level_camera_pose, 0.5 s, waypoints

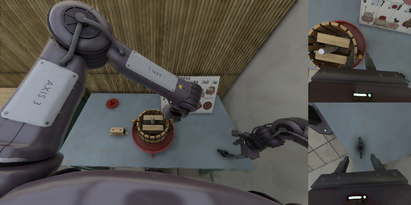R 454 612 148, 0 100 0, 38 0 92, 66. L 96 506 295, -4 96 28, 99 1 11, 31. Base. Camera 733, 0 78 62, 100 0 0
R613653287500600500538500592066 L524627324496596528599501511031 B500500500

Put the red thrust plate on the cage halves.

L515622334489599513578500563070
